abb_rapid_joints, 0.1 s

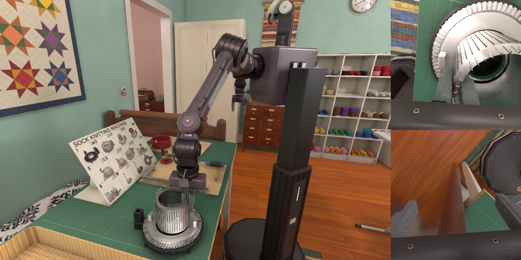R joints 111 21 -128 98 -57 15 -110, 482 -100 216, 0 0 -100, -100 -8 0, 110. L joints 70 136 -148 72 -21 31 3, -216 646 113, 0 0 -100, 60 80 0, 9. Torso joints 904. Base. Camera -707 867 560, 85 -43 -32, -45 -89 0
T_ROB_R: MoveAbsJ [110.8,20.8,-127.9,97.9,-57.5,15.1,-109.6], vmax, fine, tool0;
T_ROB_R: g_MoveTo 110.0;
T_ROB_L: MoveAbsJ [70.0,136.1,-147.5,72.0,-20.5,31.4,2.7], vmax, fine, tool0;
T_ROB_L: g_MoveTo 9.3;
Set_torso [904.2];
Set_base [0.0,0.0,0.0];

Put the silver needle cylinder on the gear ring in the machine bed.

T_ROB_L: MoveAbsJ [70.5,136.4,-147.0,72.1,-21.1,30.7,1.7], vmax, fine, tool0;
T_ROB_L: g_MoveTo 0.0;
